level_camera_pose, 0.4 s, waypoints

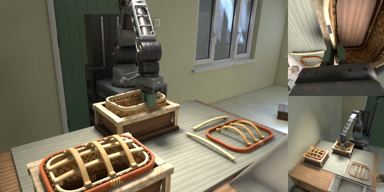R 19 304 818, 0 100 0, -65 0 76, 15. Base. Camera 455, 0 32 95, 100 0 0
R505576454500600500435500576015 B500500500

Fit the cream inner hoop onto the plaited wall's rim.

R505575454500600500435500576022
